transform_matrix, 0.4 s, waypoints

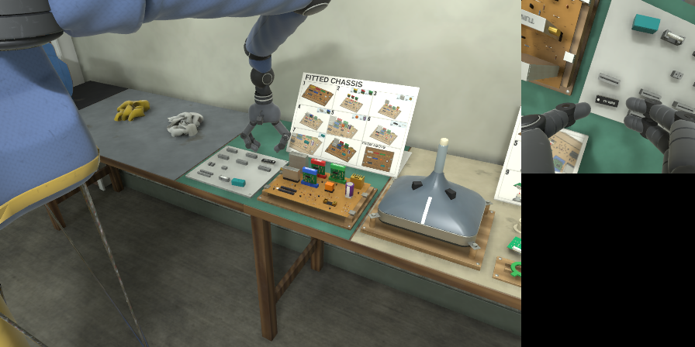R 820 43 832, -1 0 -100, -45 89 0, 53, tips 0 -39 166, 15 36 164, -15 36 164. Base. Camera -98 -829 1520, 60 60 -53, 67 -74 -6
matrix: -0.894 -0.448 -0.007 0.820 -0.448 0.894 -0.001 0.043 0.006 0.002 -1.000 0.832; gripper: 0.053; thumb: 0.000 -0.039 0.166; index: 0.015 0.036 0.164; middle: -0.015 0.036 0.164
base: 0.000 0.000 0.000

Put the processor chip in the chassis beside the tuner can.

matrix: -0.883 -0.470 0.004 0.820 -0.470 0.883 0.000 0.042 -0.004 -0.002 -1.000 0.809; gripper: 0.055; thumb: 0.000 -0.040 0.164; index: 0.015 0.038 0.164; middle: -0.015 0.038 0.164
